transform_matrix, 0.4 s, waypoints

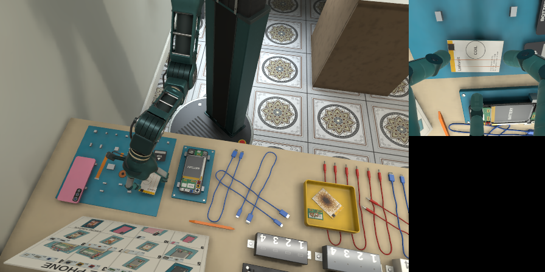R 497 236 59, -2 0 -100, -100 -9 2, 75, tips 0 -46 153, 40 23 152, -40 23 152. Base. Camera 546 582 860, -31 -37 -88, -75 67 -1
matrix: 0.086 -0.996 -0.015 0.497 -0.996 -0.086 -0.002 0.236 0.001 0.015 -1.000 0.059; gripper: 0.075; thumb: 0.000 -0.046 0.153; index: 0.040 0.023 0.152; middle: -0.040 0.023 0.152
base: 0.000 0.000 0.000

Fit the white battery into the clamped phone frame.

matrix: 0.086 -0.996 -0.012 0.508 -0.996 -0.086 -0.003 0.224 0.002 0.013 -1.000 0.047; gripper: 0.076
base: 0.000 0.000 -0.001
